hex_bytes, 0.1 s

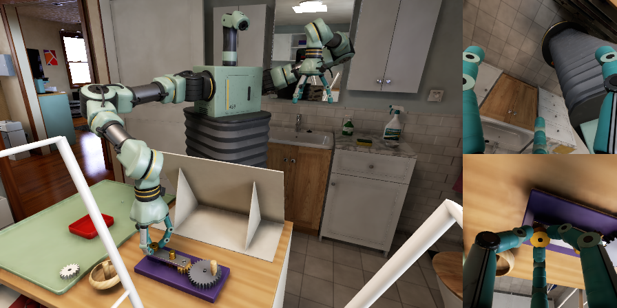R -202 462 542, 0 100 0, 83 0 -56, 21, tips 0 -18 146, 16 10 146, -17 9 146. L 306 121 991, 0 100 0, -78 0 -62, 142, tips 0 82 147, 71 -41 147, -71 -41 147. Base. Camera 526, 1 34 94, 100 -2 0

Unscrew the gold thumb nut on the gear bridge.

8017FF7FB802808530F50800800800800800800800800800800800800800800800000800800800800800800800800800800800800
